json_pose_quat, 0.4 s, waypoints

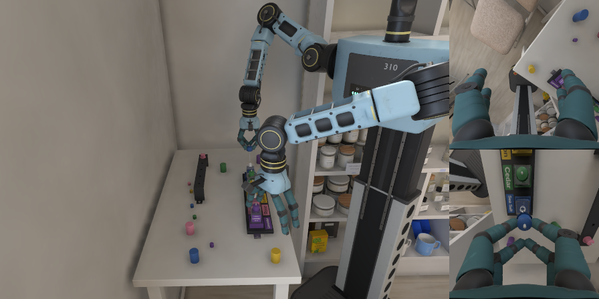R 216 -443 169, 1 0 -100, 80 -60 0, 16, tips 19 -15 130, 19 17 131, -19 7 128, -19 -5 128. L 520 0 243, 0 0 -100, 0 -100 0, 112, tips 19 66 131, 19 -66 131, -19 -66 131, -19 66 131. Base. Camera 958 430 741, -51 -73 -46, -81 59 -4
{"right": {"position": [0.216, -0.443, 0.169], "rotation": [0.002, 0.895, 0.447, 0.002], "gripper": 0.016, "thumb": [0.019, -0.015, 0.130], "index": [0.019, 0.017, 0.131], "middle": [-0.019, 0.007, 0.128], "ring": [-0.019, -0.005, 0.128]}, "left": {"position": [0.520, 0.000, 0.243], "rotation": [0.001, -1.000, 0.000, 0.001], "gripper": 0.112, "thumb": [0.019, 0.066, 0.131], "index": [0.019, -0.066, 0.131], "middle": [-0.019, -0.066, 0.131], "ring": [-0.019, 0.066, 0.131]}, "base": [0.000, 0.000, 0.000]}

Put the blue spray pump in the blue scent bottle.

{"right": {"position": [0.214, -0.440, 0.165], "rotation": [0.002, 0.889, 0.459, 0.000], "gripper": 0.002, "thumb": [0.019, -0.011, 0.129], "index": [0.019, 0.009, 0.128], "middle": [-0.019, 0.010, 0.129], "ring": [-0.019, -0.008, 0.129]}, "left": {"rotation": [0.000, -1.000, 0.000, 0.002]}}
